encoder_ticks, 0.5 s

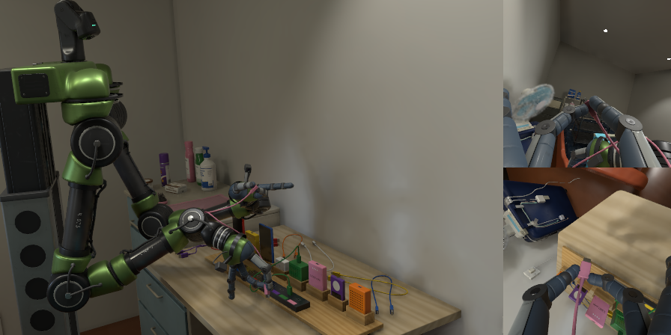R joints -2 -22 138 -47 -60 -125, 449 -312 142, 49 -23 -84, -56 66 -51, 56, tips 0 -18 147, 12 104 128, -12 6 140. L joints -23 17 92 119 -95 17, 473 -176 371, 8 -92 39, -98 -1 20, 48, tips 0 11 149, 12 -103 128, -12 -5 144. Torso joints 558. Base. Camera 161 -1550 748, 21 95 -23, 97 -23 -5
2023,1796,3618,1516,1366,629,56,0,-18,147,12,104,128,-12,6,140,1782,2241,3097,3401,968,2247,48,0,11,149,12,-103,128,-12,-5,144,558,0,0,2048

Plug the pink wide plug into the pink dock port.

1994,1783,3625,1435,1397,629,39,0,12,131,12,104,128,-12,-16,126,1876,1926,3325,3295,1014,2149,33,0,3,146,12,-104,128,-12,13,134,558,0,0,2048
